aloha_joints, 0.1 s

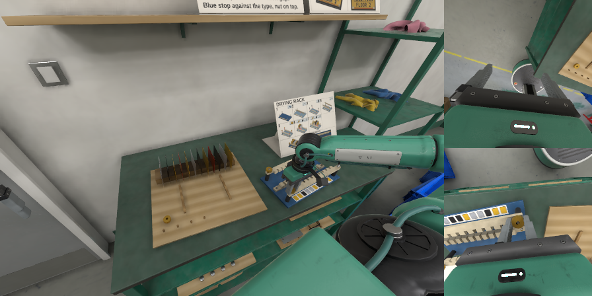R joints 61 101 -80 127 -97 72 -148, 343 -501 88, 0 1 -100, 7 100 1, 25. L joints 98 55 -87 107 97 -98 53, 553 287 264, 0 0 -100, 0 -100 0, 110. Torso joints 623. Base. Head -32 38. Camera 127 -46 626, 67 -41 -62, -53 -85 0
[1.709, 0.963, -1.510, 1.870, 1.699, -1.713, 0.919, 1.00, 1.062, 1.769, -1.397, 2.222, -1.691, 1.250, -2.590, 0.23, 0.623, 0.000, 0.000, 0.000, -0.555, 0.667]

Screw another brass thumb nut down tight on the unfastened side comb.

[1.709, 0.964, -1.510, 1.871, 1.699, -1.713, 0.919, 1.00, 1.048, 1.772, -1.386, 2.226, -1.691, 1.244, -2.083, 0.13, 0.623, 0.000, 0.000, 0.000, -0.554, 0.667]
